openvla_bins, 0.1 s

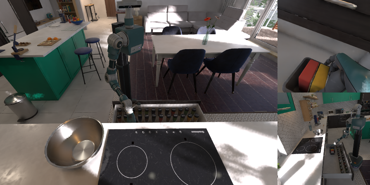R -12 298 1090, 39 75 54, 1 58 -82, 55, tips 15 -2 125, 15 93 126, 6 44 74, -10 40 66, -21 39 60. Camera 1554, -1 -77 -64

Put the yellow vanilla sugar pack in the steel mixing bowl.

128 128 128 128 128 128 82 128 132 128 128 128 128 128 128 128 128 128 128 128 128 128
